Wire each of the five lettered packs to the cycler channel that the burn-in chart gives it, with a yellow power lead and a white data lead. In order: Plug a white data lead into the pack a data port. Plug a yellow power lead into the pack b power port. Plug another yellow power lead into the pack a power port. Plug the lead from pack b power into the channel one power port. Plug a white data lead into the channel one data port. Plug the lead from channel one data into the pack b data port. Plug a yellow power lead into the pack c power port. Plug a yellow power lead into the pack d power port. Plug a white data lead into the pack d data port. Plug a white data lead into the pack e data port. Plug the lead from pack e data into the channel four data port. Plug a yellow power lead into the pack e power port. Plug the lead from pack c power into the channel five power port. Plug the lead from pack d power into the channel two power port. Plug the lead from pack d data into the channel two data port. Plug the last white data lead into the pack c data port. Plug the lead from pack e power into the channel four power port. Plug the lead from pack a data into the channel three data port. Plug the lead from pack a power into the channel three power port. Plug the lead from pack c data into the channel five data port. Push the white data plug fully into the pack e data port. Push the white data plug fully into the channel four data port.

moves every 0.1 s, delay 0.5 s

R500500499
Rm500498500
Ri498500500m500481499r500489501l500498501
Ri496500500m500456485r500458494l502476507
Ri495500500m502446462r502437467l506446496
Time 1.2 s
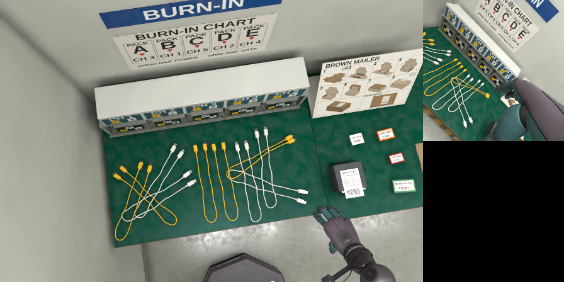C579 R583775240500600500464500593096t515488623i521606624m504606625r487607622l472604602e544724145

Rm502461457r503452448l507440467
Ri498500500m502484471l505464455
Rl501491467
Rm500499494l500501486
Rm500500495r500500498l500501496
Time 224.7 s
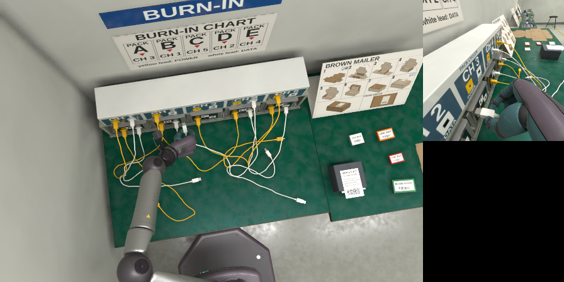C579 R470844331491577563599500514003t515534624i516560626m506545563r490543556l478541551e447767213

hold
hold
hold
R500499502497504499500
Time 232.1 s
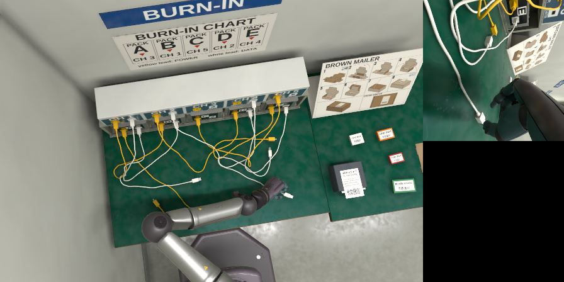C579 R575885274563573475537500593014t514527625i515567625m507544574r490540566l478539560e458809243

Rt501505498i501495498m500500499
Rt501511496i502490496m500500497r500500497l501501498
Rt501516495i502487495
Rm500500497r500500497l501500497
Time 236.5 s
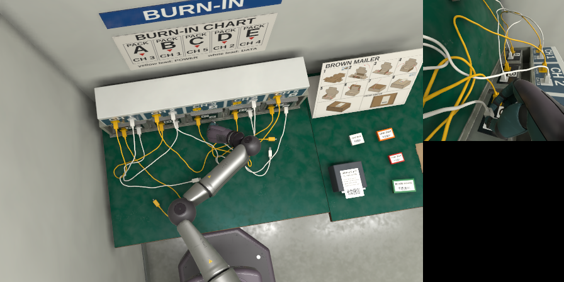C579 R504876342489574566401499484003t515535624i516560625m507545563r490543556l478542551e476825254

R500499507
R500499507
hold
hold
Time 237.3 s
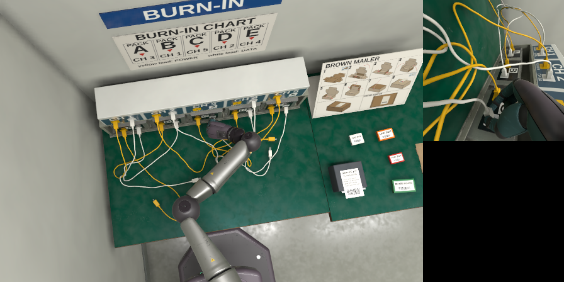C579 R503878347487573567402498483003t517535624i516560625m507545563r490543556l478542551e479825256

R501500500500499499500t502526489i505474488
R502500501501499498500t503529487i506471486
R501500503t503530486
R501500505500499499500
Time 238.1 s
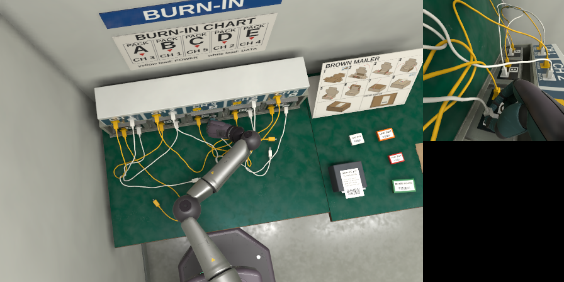C579 R503878347487573567402500482002t516535624i516560625m507545563r490543556l478542551e479825256

Rt502529486
hold
hold
R500500503t500515495i502485495
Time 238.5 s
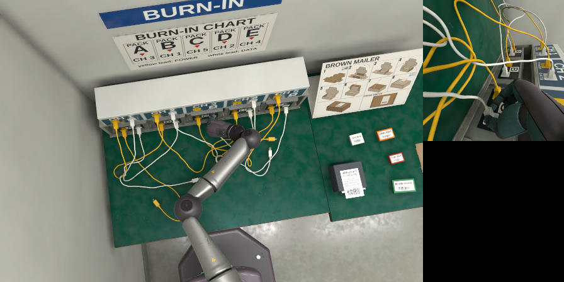C579 R503878349487573567402500481002t517536623i516560625m507545563r490543556l478542551e481824257

R500499500500500500500t499500500i500499500
Rt500498500i500502500
R501498499t500496500i500504500
R502491492t500496500i500504500e496501498
R504482483
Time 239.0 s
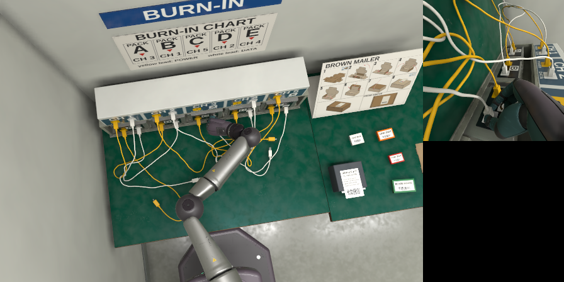C579 R503878350487573567402500481002t518536623i516560625m507545563r490543556l478542551e481824257

R506472474500502500500t499496500i500501500m500499504r500499502l500499502
R509466467500506500500m500498507r500500504l500499503
R512461458500514500500t498497500m499498507r500499503
R515459452500523501500i499501500m499500505r500498506l501498504e457484473
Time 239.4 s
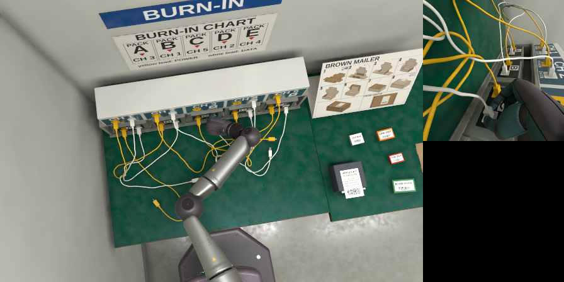C579 R503877350487573567402500481007t518532624i516564625m507545563r490543556l478542551e481824257

R520461451499530501500m500501504
R525465455499533500500m500500502r500499505l501499503
R532471462499534500500m500500502r500500502l500500502
R537476468499535500500m500500502r500500502l500500502e477488478
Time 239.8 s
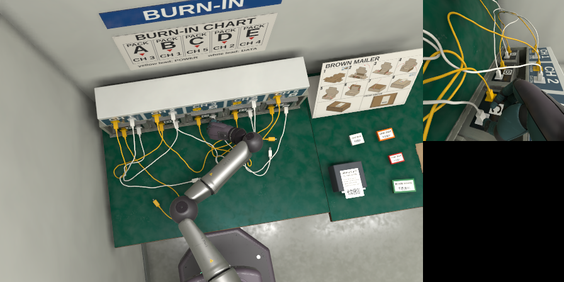C579 R506868341490573568401500485011t517528624i515566625m507543568r490542559l478541554e472820253

R540479474499535500500e481490481
R542482477499535500500e485492484
R543483480500535500500e486493485
R544485481500535500500e491493489
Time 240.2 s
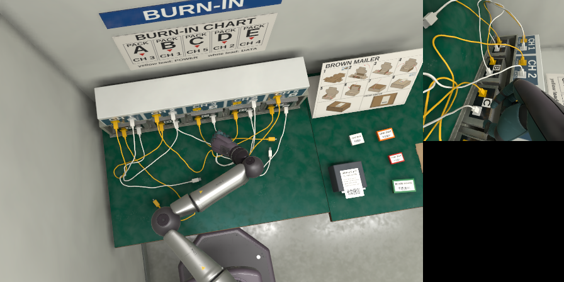C579 R514854324513573567402500520013t515527624i515567625m506543573r490540565l479539558e458814242

R546488484500535500500e493495492
R549493489500535500500e499495499
R553502498500535499500e506498507
R555512507500535499500e512500514
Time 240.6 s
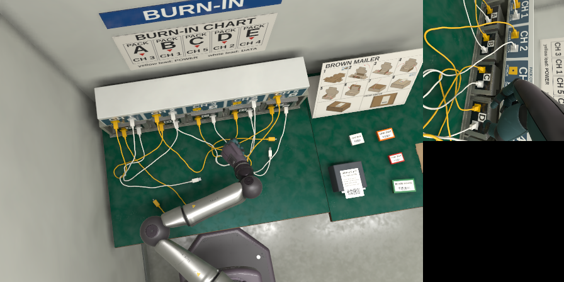C579 R528847315539574555419499559013t515527624i515567625m507543574r490540566l479539559e452810237

R557521516500534499500e520503522
R557528522500531500500e527507528
R554536526500523500500e532512531
R547543527500515499500e536519530
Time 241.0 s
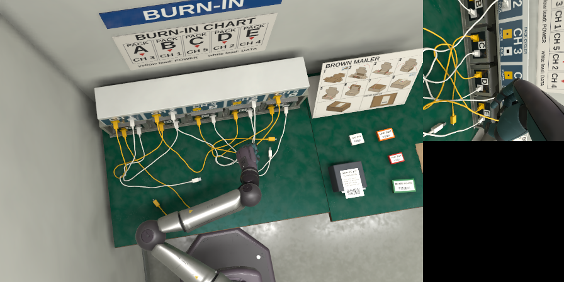C579 R545844309558575533451499587013t515527624i515567625m507543574r490540566l479539559e452808236

R529552526e529528520
R510557525500503499500e518531509
R491552525e508526501
R480541526501500500500e502516498
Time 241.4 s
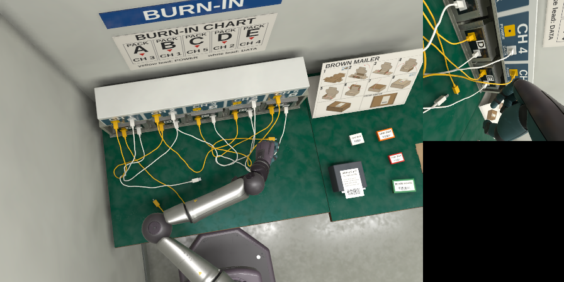C579 R565852314566575508489500599013t515527624i515567625m507543574r490540566l479539559e461810245

R475527523
R477516519
R485507511
hold
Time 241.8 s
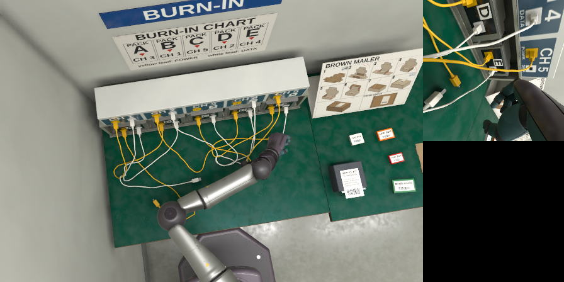C579 R574869323567574501498500600013t515527624i515567625m507543574r490540566l479539559e468819250

hold
R500500500
hold
R500501500
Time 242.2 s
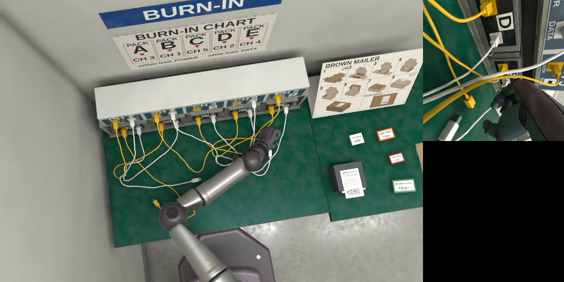C579 R566879331567574501498500600013t515527624i515567625m507543574r490540566l479539559e467819250

R496506499
R491513500500499501500
R490521500e499510497
R494524501t500503500i501496500e502514498
R501521500500500501500e505515500
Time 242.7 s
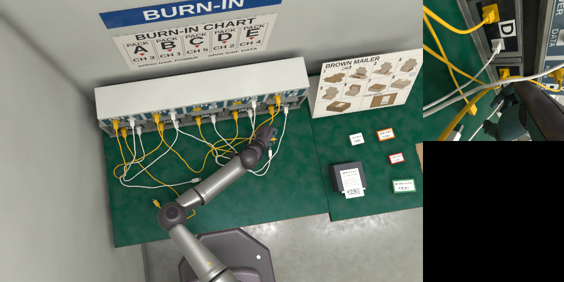C579 R565879332567574501498500600013t515527624i515567625m507543574r490540566l479539559e467818250

R506516500i500496500e507514501
R506509499t499503500i500496500
R504504499i500496500
Ri501495500
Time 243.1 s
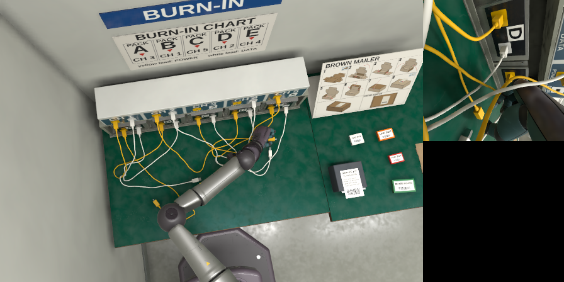C579 R562886332566575502497500600012t515527624i515566625m507543574r490540566l479539559e467821249

Rt500503500i500497500
Rt500501500i500497499
Rt501508498i501491497m500500498r500500498l500500499
Rt501513496i502486495m500500497r500500497l501500497
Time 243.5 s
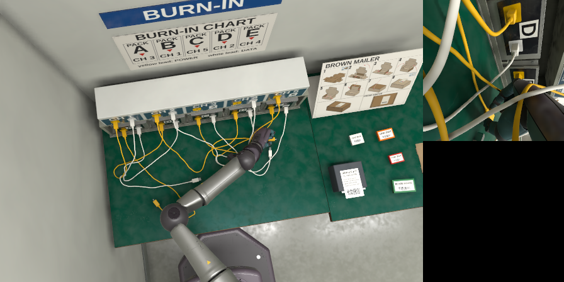C579 R564890332566576502498500600006t515531624i515561625m507543574r490540566l479539559e469825249

Rt502515496i503485495m500500497r500500497
R501498499t502517495i503483494m500500497r500500497l501501497
R501492496t502520493i503480492m500500497r500500497
R502484492t502520493i503479491m500500497r500500497l500500498
R505474485t502521492m500500497r500500497l500500498
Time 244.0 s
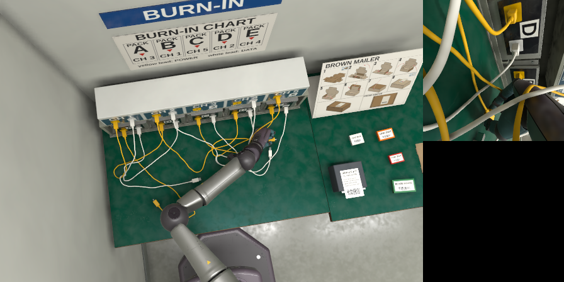C579 R564890332566576502498500600004t515532624i516559625m507543573r490540565l479539559e469825249

R509469478m500500497l500500498e491493495
R513470470m500500497r500501497l500501498e491499493
R515473466e492502493
R509473464499496500500m500500497l500501499e490504490
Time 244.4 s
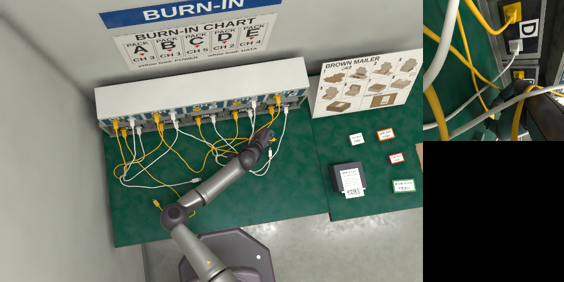C579 R564889332566576502498500600003t515533624i516558625m507544569r490540561l479540555e468824249

R500471464499492500500m500501498r499501499l500501499e488506487
R489470466499486500500
R480470470500481500500
R472471475500476500500m500501499r500501499e488507485
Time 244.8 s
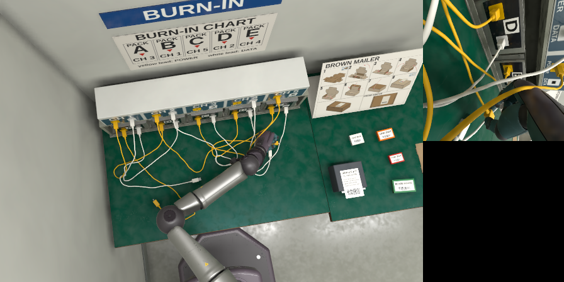C579 R567879324566575502497500600003t515533624i516558625m507544566r490541558l479540552e464823246

R468472481500472500500e491506489
R465473488500470500500e497504495
R463475494500468500500e502500501
R463477499500467501500e505496507
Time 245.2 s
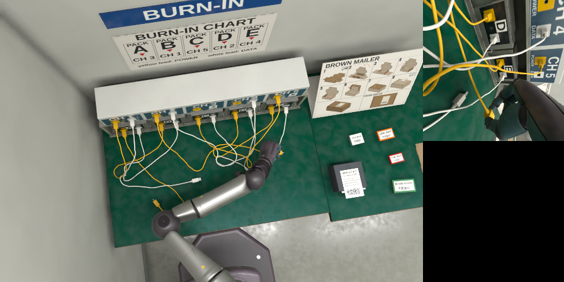C579 R566869312565575509486500599003t515533624i516558625m507545563r490542557l478541551e460826241

R464478503500466501500e510493513
R469478511500466501500e516491520
R474479520500466501500e523489526
R481480529499466501500e530487532
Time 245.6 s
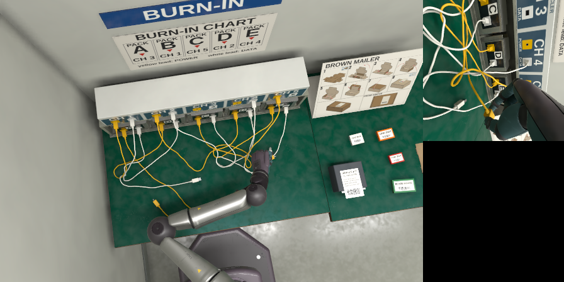C579 R554859306559575530454500589004t515533624i516558625m507546563r490542556l478541551e457827238

R486481535499466501500e537486535
R489481538500466501500
R490481539500467501500e539475532
R491484541500470501500e538466529
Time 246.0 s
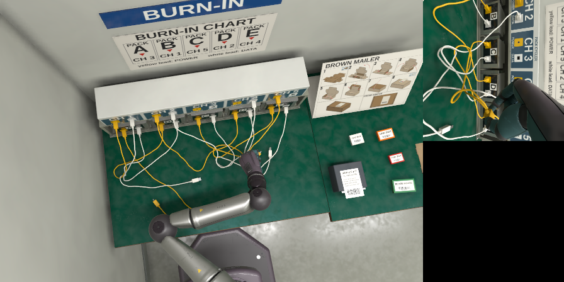C579 R540851309542574552422500563004t515533624i516558625m507546563r490542556l478541551e461825243

R491488543501473501500e536460525
R492494543501476501500e536462521
R493497542501480500500e535470517
R494499536501486500500e531484513
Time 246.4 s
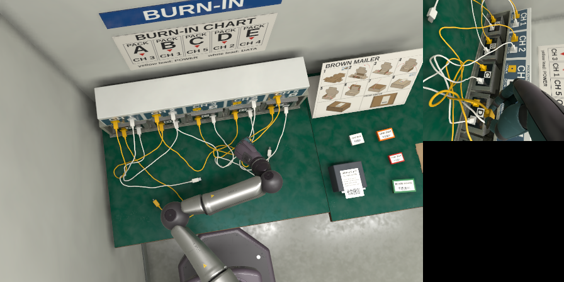C579 R534844322518575564403501526004t514533624i516558625m507546563r490542556l478541551e475819255

R495500528
R497500516
hold
R500499501500500500500
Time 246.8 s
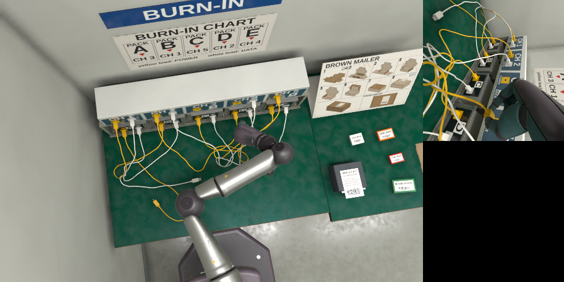C579 R529841338495575566400500493004t514533624i516558625m507546563r490542556l478541551e487806263

hold
hold
hold
hold
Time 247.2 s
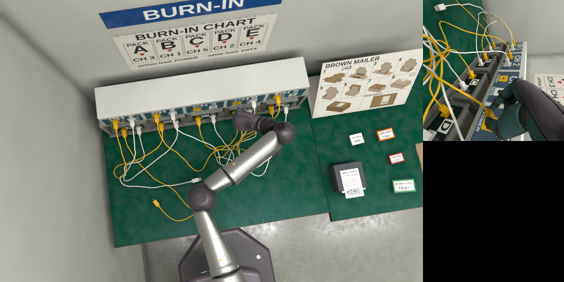C579 R528841347489575566401500484004t514533624i516558625m507546563r490542556l478541551e493804265

hold
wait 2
Rt504520493
hold
R500502501
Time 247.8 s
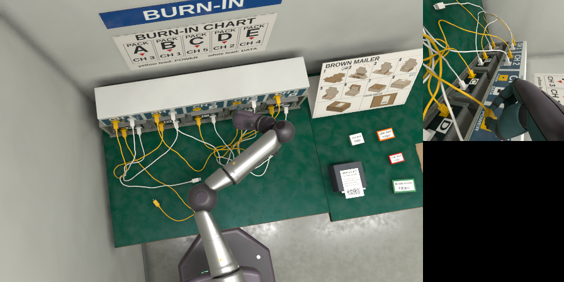C579 R528841347489575566401500484004t514533624i516558625m507546563r490542556l478541551e493804265

R499505503499501500500
R499507504498501500500
R499507504497501499500
R499504505
R499501505
R499499506
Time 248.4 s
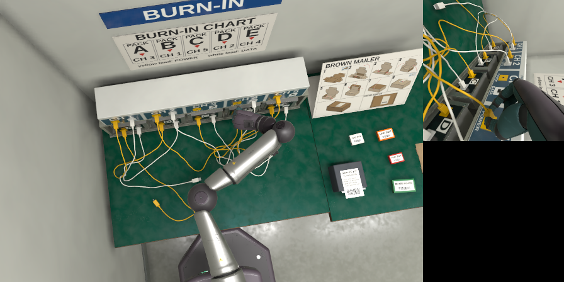C579 R527841348490575566401500484004t515533624i516558625m507546563r490542556l478541551e493805265

R499499506
R499499506
R499499505
R500499504
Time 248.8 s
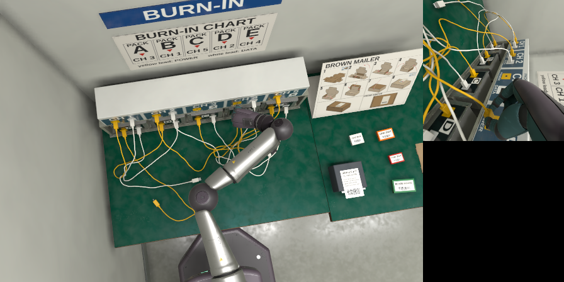C579 R527844350491577563401500485004t515533624i516558625m507546563r490542556l478541551e494805265

hold
hold
hold
R501500501501498498500t502528488i505472486r500501500
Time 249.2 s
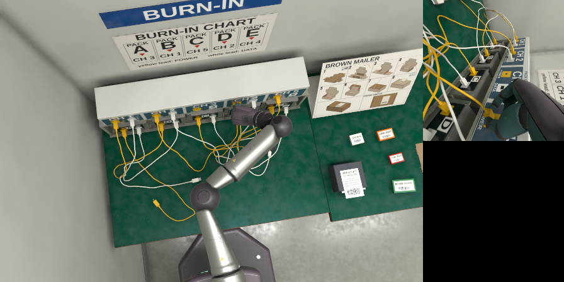C579 R526844352491577563401500485004t516533624i516558625m507546563r490542556l478541551e496805266

R501500501501496496500t503530487i506470485
R500500503501496496500t503531486i506470484
R500500506
R500500508
R500500509501499500500
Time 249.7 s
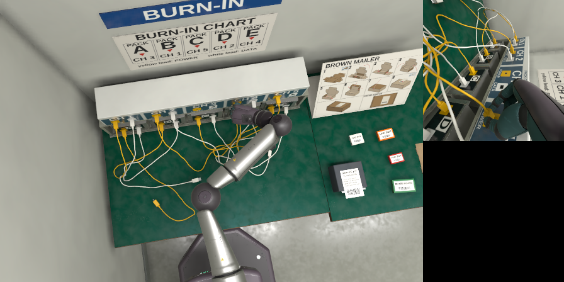C579 R526844352491577563401500485004t516533624i516558625m507546563r490542556l478541551e496805266

R499500510
R499500509
hold
R500501508
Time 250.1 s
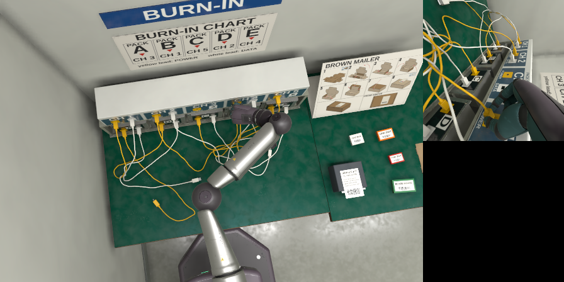C579 R526844353491577563402504481003t516534624i516558625m507546563r490543556l478541551e497805266

hold
hold
hold
R500501503500500500500t500515495i503483494
